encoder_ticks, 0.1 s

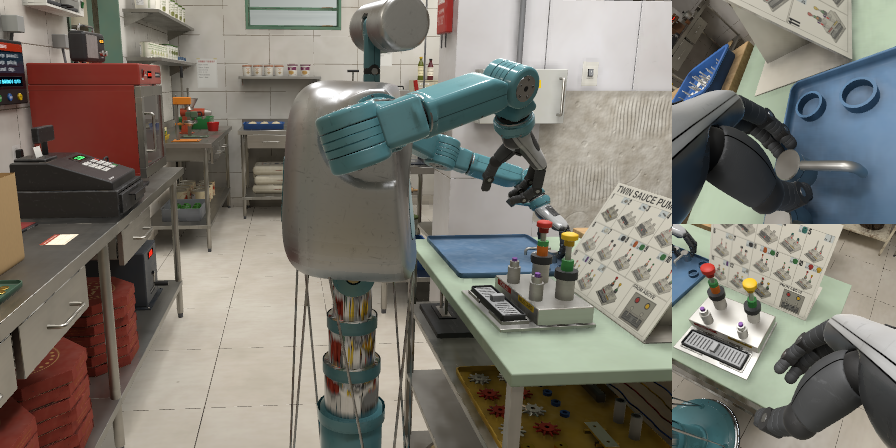R joints 96 107 -73 134 -63 77 -145, 258 -323 334, -35 43 -83, 94 13 -33, 40, tips 15 19 125, 21 74 125, 4 74 125. L joints 64 34 -70 40 106 -50 -61, 601 309 35, 0 0 -100, -66 75 0, 37, tips 15 -21 125, 24 -73 126, 7 -74 125. Torso joints 402. Base. Camera -53 -1414 529, 1 97 -23, 100 -1 0
3144,3267,1219,3573,1336,2928,396,40,15,19,125,21,74,125,4,74,125,2774,2436,1256,2500,3250,1479,1349,37,15,-21,125,24,-73,126,7,-74,125,402,0,0,2048

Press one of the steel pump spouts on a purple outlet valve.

3144,3267,1219,3573,1336,2929,396,40,15,19,125,21,74,125,4,74,124,2774,2437,1256,2500,3250,1479,1350,27,15,-27,125,24,-67,126,7,-69,125,402,0,0,2048
